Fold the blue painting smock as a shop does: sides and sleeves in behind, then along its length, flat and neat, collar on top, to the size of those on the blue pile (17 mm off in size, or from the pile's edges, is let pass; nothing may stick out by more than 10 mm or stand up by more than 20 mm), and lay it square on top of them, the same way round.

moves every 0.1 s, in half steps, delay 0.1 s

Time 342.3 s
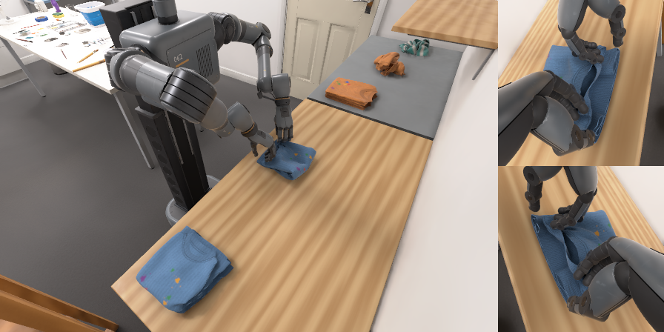C547 R509672428490600500599510498026t517526623i525568624m506568624r486568621e468565361 L529672456498599510481490598026t517474623i525432624m506432625r486432621e509605561

R490500511501500504500 L490500509504502499500
R488502511501500504500 L488500509504502501500
R490496509 L489496507502502501500
R492482502e499482504 L497482505498502500500
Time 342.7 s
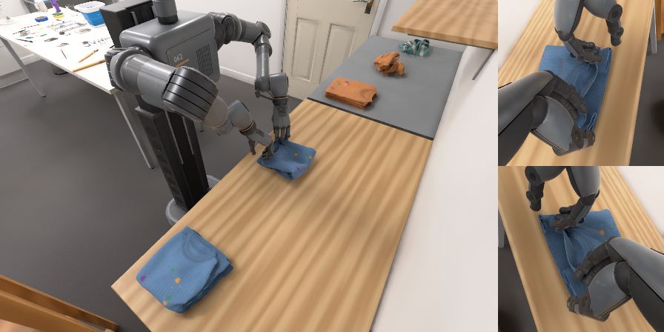C547 R507672430487599500599513499026t517526623i525568625m506568624r486568621e469565362 L527672458498599513483487598026t517474623i525432624m506432625r486432621e509604562

R497474497500500498500e493474498 L501474504e496486509
R499476494499500496500e490480494 L502476501498500499500e481512509
R499480494 L503478495496500499500e457558500
R497482495500500498500 L505478495498502499500e414620484
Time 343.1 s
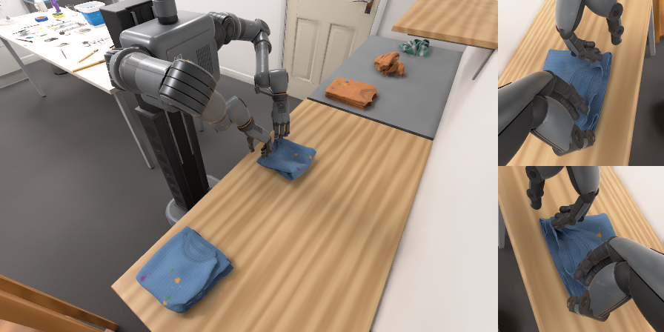C547 R506667430489599500599511499026t517526623i525568625m506568624r486568621e467560361 L527667458498599511484489598026t517474623i525432624m506432625r486432621e504607564

R498478492 L512478505500500500500e399634465
R500470484 L519472510e429594460
R503468477 L526468504e472556461
R509468469 L533468498e503532468
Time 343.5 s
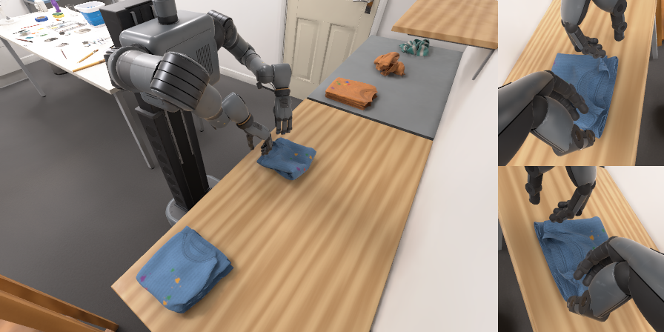C547 R505662428489599500599511499026t517526623i525568624m506568624r486568621e465556360 L529662459498599510484490598026t517474623i525432624m506432625r486432621e490626558

R510470465 L538472497e522512478
R512474462 L542474496e531502484
R512480464 L542478496e534498486
R512486466 L538484497
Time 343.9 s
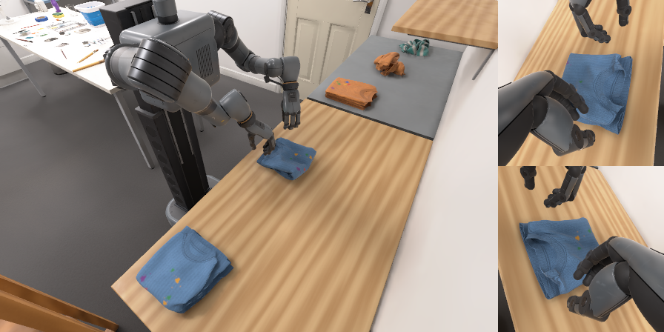C547 R507656421489599500599511499026t517526623i525568625m506568624r486568621e458549356 L537656459498599510484489598026t517474623i525432624m506432625r486432621e493630552

R510490473 L530490497
R503494487 L514496499
R501498496
hold
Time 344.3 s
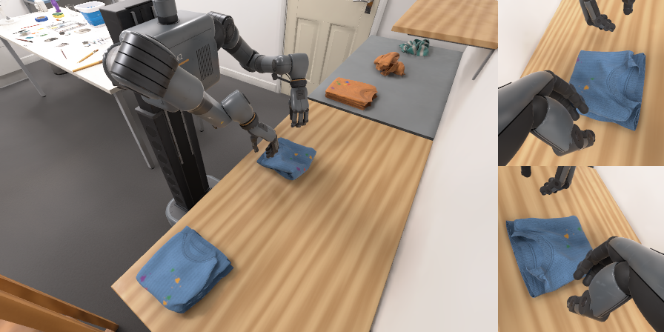C547 R509653415489599500599511499026t517526623i525568625m506568624r486568621e453547355 L543654458498599511484489598026t517474623i525432624m506432625r486432621e498630550

L500500500
hold
hold
L500500498
